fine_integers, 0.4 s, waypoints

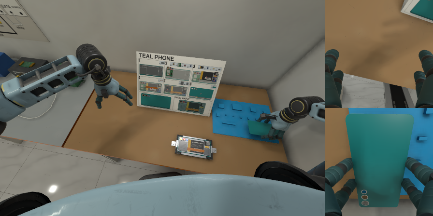R 308 -548 47, 0 -1 -100, 97 -26 0, 71, tips 19 -43 131, 19 44 131, -19 44 131, -19 -44 131. L 461 159 189, 0 0 -100, 0 -100 0, 112, tips 19 66 131, 19 -66 131, -19 -66 131, -19 66 131. Base. Camera 121 -10 664, 51 -6 -86, -11 -99 0
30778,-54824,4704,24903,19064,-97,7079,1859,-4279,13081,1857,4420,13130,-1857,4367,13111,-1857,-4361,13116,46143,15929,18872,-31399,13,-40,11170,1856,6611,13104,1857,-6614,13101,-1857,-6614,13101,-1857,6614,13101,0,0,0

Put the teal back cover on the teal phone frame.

33633,-47506,7329,18061,25577,-110,5612,1859,-3416,13026,1857,3091,13044,-1857,2989,13028,-1857,-3029,13040,46158,15946,18865,-31406,11,-44,11170,1856,6612,13103,1857,-6615,13100,-1857,-6615,13100,-1857,6616,13100,2,9,4
